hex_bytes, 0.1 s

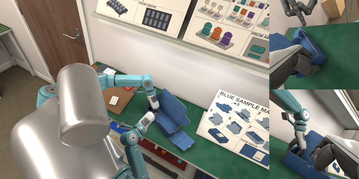R 125 802 503, 37 73 57, 61 -66 44, 0, tips 21 44 80, 18 46 124, 7 44 74. L 140 893 620, -4 97 22, -59 -20 78, 3, tips 15 -37 123, 20 -55 124, 5 -55 123. Base. Camera 1741, 3 75 66, 100 -3 0

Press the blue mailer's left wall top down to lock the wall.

92581688F800800800FFF800800800800800800800800800800800800800800800FFF800800800800800800800800800800800800
